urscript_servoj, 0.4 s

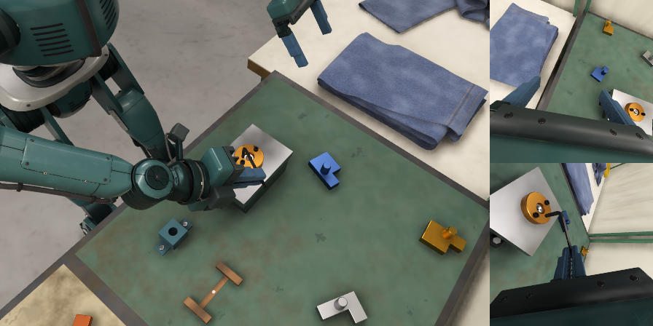R joints 123 25 -141 95 -137 -16 -20, 567 -7 149, 38 79 -48, 20 44 88, 4. L joints 110 70 -92 126 69 -82 -115, 476 297 197, 64 10 -76, 15 -99 0, 110. Torso joints 334. Base. Camera 739 -323 746, -29 46 -84, 78 62 7
servoj([2.1495, 0.4319, -2.4543, 1.6592, -2.3828, -0.2724, -0.3567]) # right
rq_move(245) # right
servoj([1.9137, 1.2261, -1.5974, 2.2005, 1.2063, -1.4364, -2.0045]) # left
rq_move(0) # left
set_torso([0.334])
set_base([0.000, 0.000, 0.0000])

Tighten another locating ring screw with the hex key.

servoj([2.1315, 0.4037, -2.4655, 1.6199, -2.3896, -0.3174, -0.3486]) # right
rq_move(255) # right
set_base([0.000, 0.000, -0.0001])
